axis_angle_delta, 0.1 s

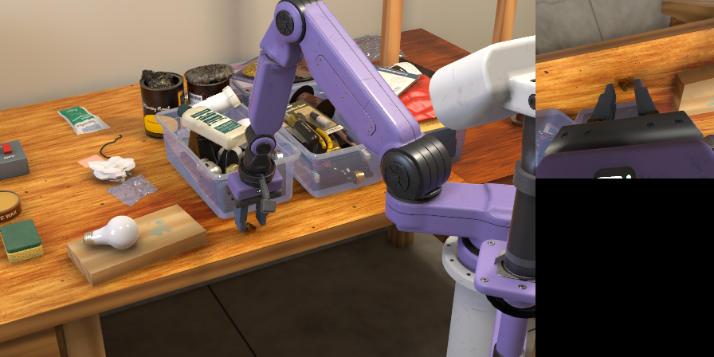R 477 -194 29, 19 -19 -96, 70 71 0, 34. Camera -4 1014 876, 30 -81 -50, -94 -33 -2

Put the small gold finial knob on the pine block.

position: 0.2 -0.2 -0.9; rotation: -0.34 -0.94 0.01 0.1; gripper: 2.6
